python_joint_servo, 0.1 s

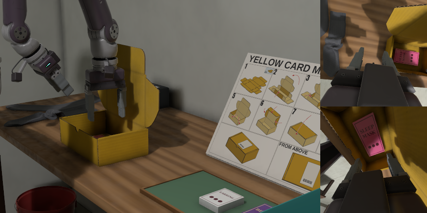R joints -25 46 24 83 0 27 -54, 451 -7 112, 0 0 -100, 98 -19 0, 76. L joints 9 21 50 111 -7 -38 -1, 434 228 142, 59 1 -81, 1 -100 -1, 56. Torso joints 805. Base. Camera -161 -1139 475, 55 79 -26, 82 -57 -1
right.servo_j([-0.434, 0.801, 0.411, 1.456, 0.000, 0.470, -0.948])
right.gripper.move(0.076)
left.servo_j([0.149, 0.368, 0.871, 1.940, -0.127, -0.672, -0.021])
left.gripper.move(0.056)
torso.move(0.805)
base.move(0.000, 0.000, 0.000)

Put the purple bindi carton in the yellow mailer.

right.servo_j([-0.309, 0.714, 0.461, 1.563, -0.013, 0.409, -0.790])
right.gripper.move(0.072)
left.servo_j([0.149, 0.367, 0.872, 1.940, -0.125, -0.672, -0.022])
